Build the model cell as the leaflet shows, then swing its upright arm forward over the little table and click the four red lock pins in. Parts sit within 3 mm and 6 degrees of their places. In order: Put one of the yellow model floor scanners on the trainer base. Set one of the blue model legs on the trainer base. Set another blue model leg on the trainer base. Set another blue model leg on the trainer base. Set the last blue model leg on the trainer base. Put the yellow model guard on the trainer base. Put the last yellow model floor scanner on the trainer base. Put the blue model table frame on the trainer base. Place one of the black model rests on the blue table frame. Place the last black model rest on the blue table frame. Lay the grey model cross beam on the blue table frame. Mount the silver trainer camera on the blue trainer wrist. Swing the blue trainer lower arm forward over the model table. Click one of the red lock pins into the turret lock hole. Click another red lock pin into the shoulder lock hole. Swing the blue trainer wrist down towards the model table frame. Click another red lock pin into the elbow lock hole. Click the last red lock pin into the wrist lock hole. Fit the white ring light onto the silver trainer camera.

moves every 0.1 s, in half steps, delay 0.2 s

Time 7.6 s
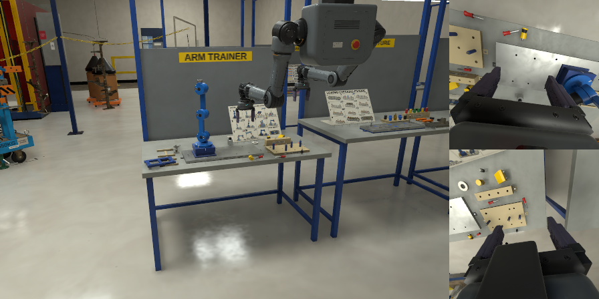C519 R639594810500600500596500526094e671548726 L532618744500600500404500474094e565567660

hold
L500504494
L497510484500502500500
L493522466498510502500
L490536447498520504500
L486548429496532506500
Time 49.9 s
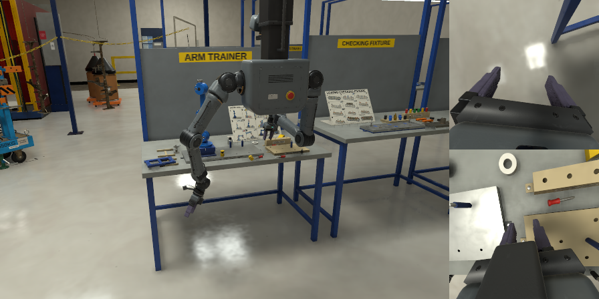C519 R576658781483594530595507531037e617630683 L441741659458588481515528595094e455612628

R591484479500518498500
R598484476500524496500
R602484474502526494500
R602488474501526492500
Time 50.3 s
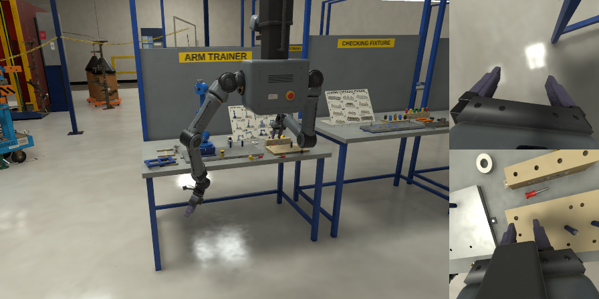C519 R595655777488594532598506518037e619629675 L441741659458588480515528595094e455612628

R594500476501522492500
R579514484502516494500
R548522492500510496500
R522522500
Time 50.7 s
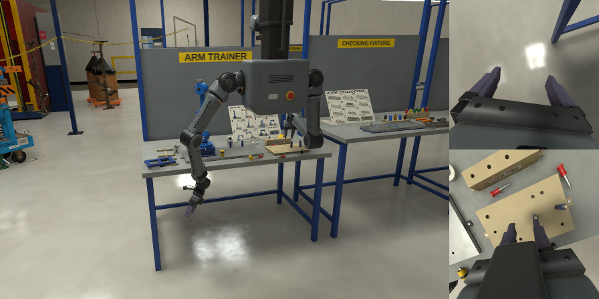C519 R615655772498594534600501502037e625628667 L442741659458588481515528595094e455612628

R508514503
R502506502
hold
hold
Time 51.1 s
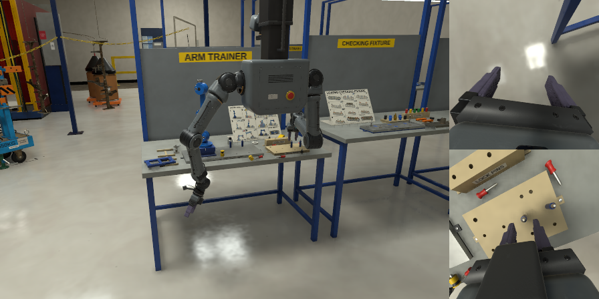C519 R618658772500594534600500500037e624628666 L441741659458588481515528595094e455612628

R500510504
R501520508
R501532512
R499538514
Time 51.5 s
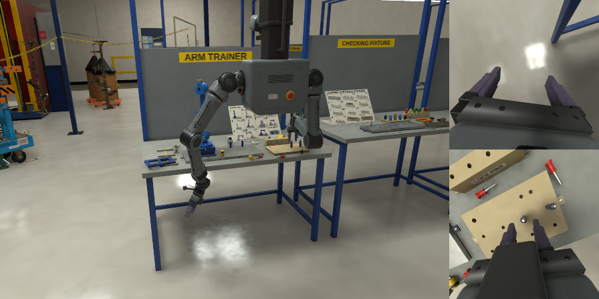C519 R618659773500594534600500500037e624628666 L441741659458588481515528595094e455612628

R499534512
R501524510
R500514506
hold
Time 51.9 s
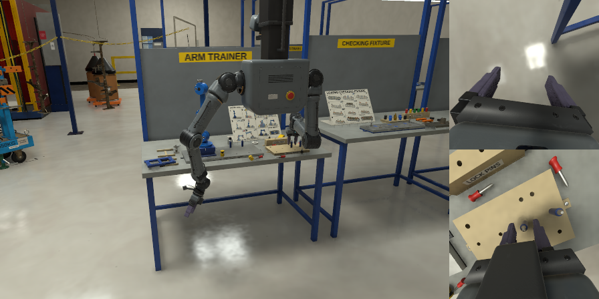C519 R618667775500594534600500501037e622628667 L441741659458588481515528595094e455612628

hold
R502500498502500500463
hold
R500500500
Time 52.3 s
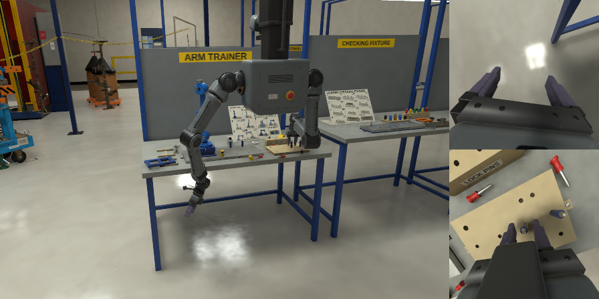C519 R618668776500594534600500501037e622628667 L441741659458588481515528595094e455612628

hold
hold
hold
hold
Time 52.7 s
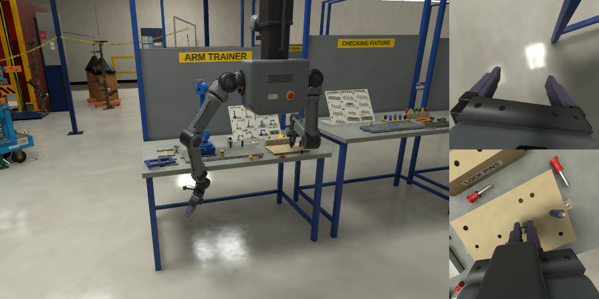C519 R618668776500594535600500501014e622628667 L441741659458588481515528595094e455612628

hold
R500488500
R500474500
R496460498
R488452497498498500500
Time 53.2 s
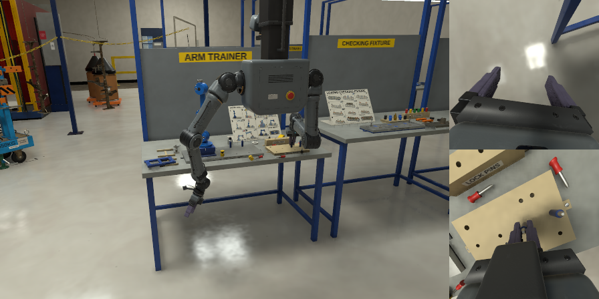C519 R618665776500594535600500500013e622628667 L441741659458588480515528595094e455612628

R461450489498492502500
R430454482498484504500
R408468473498478504500
R397482470498474506500
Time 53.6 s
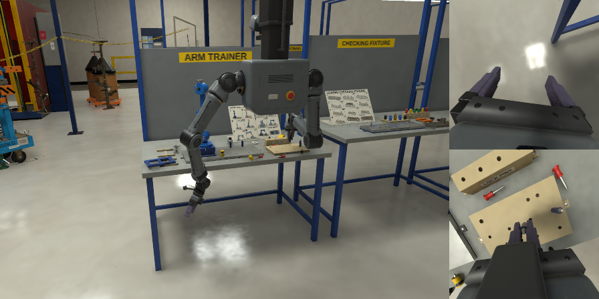C519 R610655773497594534600501507013e626628669 L441741659458588481515528595094e455612628

R395490468498470506500
R391494467498466506500
R391498469498466506500
R391500469500464504500
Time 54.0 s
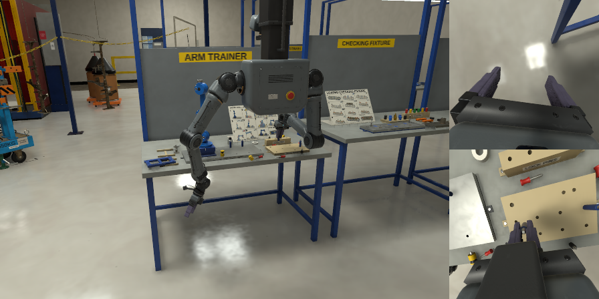C519 R587652766486594531596505528013e625628669 L441741659458588480515528595094e455612628

R393500468500462502500
R395500468500462502500
R395504468502462502500
R395504468502464500500
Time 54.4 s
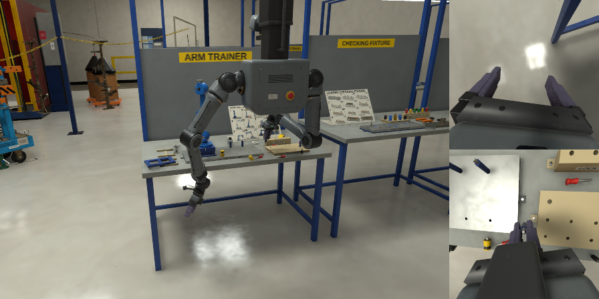C519 R564652759477594525584506554013e622629672 L441741659458588480515528595094e455612628

R395506466502464498500
R395508468502466498500
R397514468504468498500
R399518468504470498500
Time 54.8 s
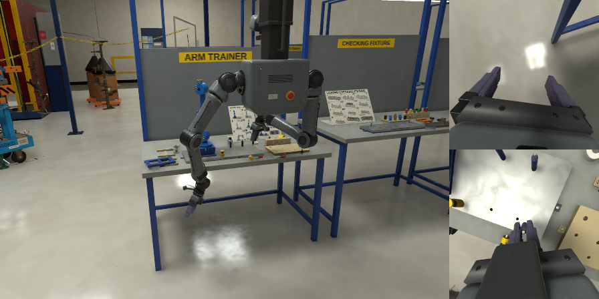C519 R541653752472594520567504574013e617630680 L441741659458588481515528595094e455612628

R412528473502476498500
R426536478502482498500
R453534486502488500500
R475526492500494500500
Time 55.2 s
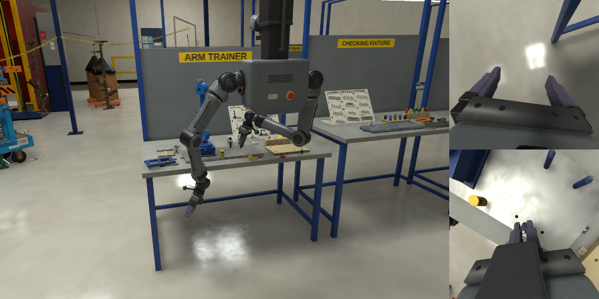C519 R521659745471594517552500586013e611629688 L441741659458588481515528595094e455612628

R492514497
hold
hold
R500506500
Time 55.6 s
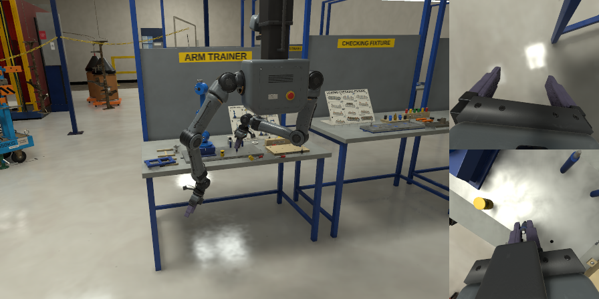C519 R518663744470594516549500587013e610629689 L441741659458588481515528595094e455612628

R500512500
R500516500
R500516500
R500518500
R502516500500500498500
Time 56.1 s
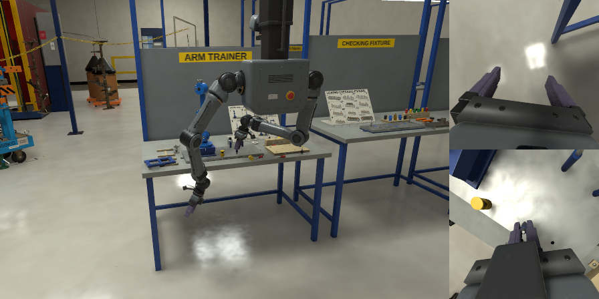C519 R518666744471594516550500587013e610629689 L441741659458588481515528595094e455612628

R504510500
hold
hold
R504504500500500498518
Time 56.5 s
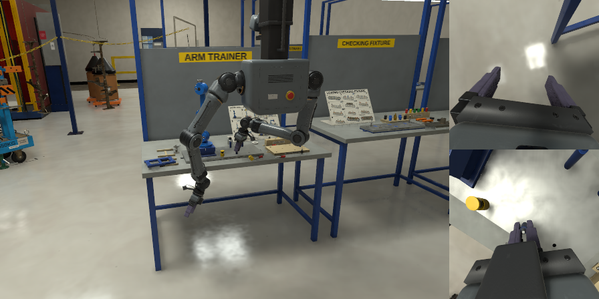C519 R518668744470594517549500587013e611629689 L441741659458588481515528595094e455612628

hold
hold
hold
hold
R498498500
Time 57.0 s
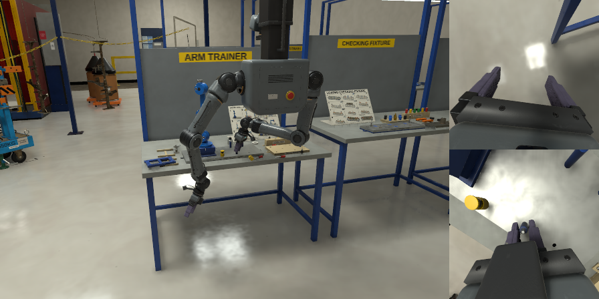C519 R518669744471594516549500587031e611629689 L441741659458588481515528595094e455612628

R500492500
R504482498
R516468495500500500506
R528452494500502502500
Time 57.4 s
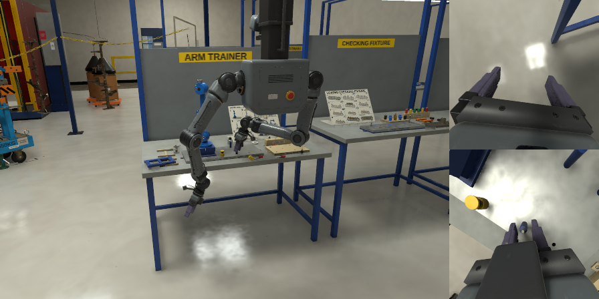C519 R518667744471594517549500587031e611629689 L441741659458588481515528595094e455612628

R552460498498508500500
R579492508498516498500
R598516518498522496500
R602526524496528496500
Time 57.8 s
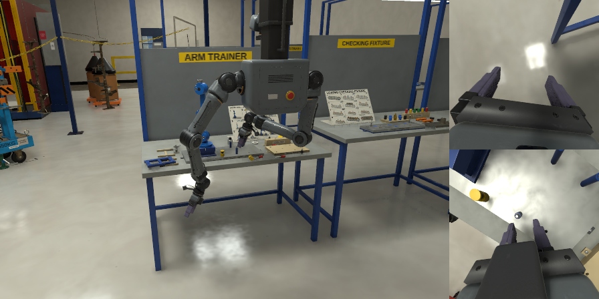C519 R527659744471594517553501585037e614630685 L441741659458588480515528595094e455612628

R600528526496532496500
R598526526498536496500
R601520528498538496500
R603516528498538496500
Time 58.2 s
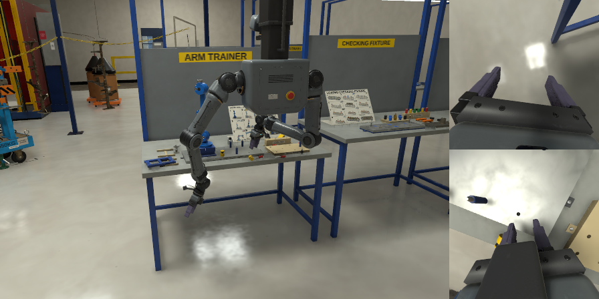C519 R552665750479596521573501568037e628629677 L441741659458588480515528595094e455612628

R603512528498538496500
R603506530500540498500
R603502530502542498500
R605496530502542498500
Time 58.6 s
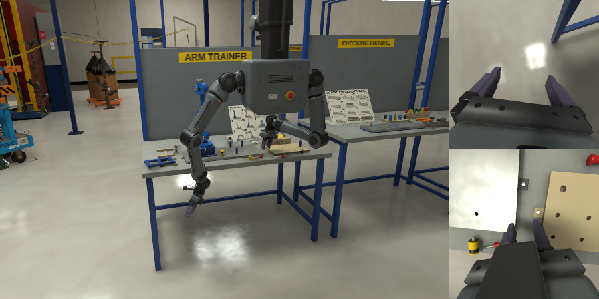C519 R574668756487596524590501544037e634628670 L441741659458588481515528595094e455612628

R605490532502540498500
R601488530504540498500
R599482530504538498500
R601478530504536500500
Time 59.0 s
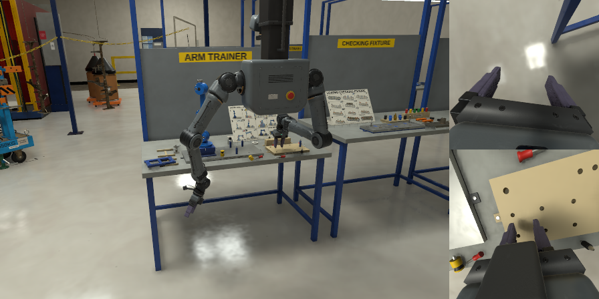C519 R597666763497596529599499514037e637626666 L441741659458588481515528595094e455612628

R599472532506536500500
R597468532506532500500
R593470535504528500500
R583478531504522500500
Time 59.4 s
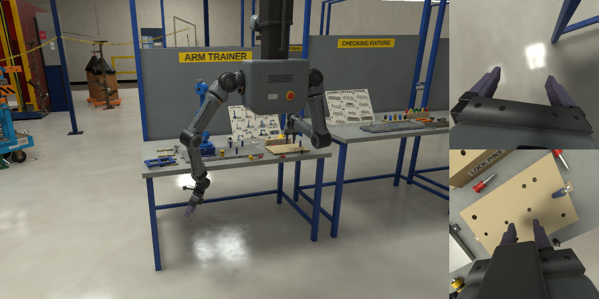C519 R616661769504595531600499490037e635626665 L441741659458588480515528595094e455612628

R565486529504516500500
R542498521502510498500
R521504514
hold
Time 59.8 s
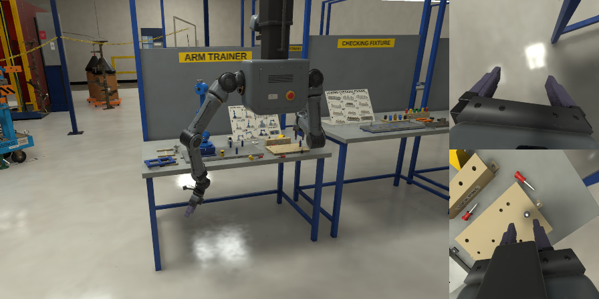C519 R633657776508594533597500475037e629628671 L441741659458588481515528595094e455612628

R500500500500500500500
hold
R500500500
R500506502
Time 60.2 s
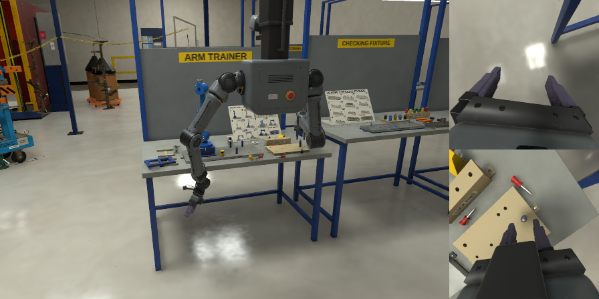C519 R634658777509594533597500475037e629628671 L441741659458588481515528595094e455612628

R502516506
R503526508
R503536512
R503538512
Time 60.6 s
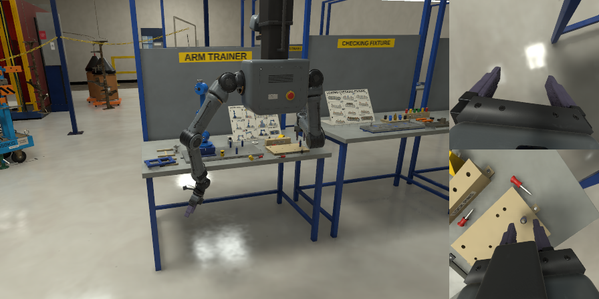C519 R635661778509594533597500475037e628629672 L441741659458588481515528595094e455612628

R503532510
R502520506
hold
hold
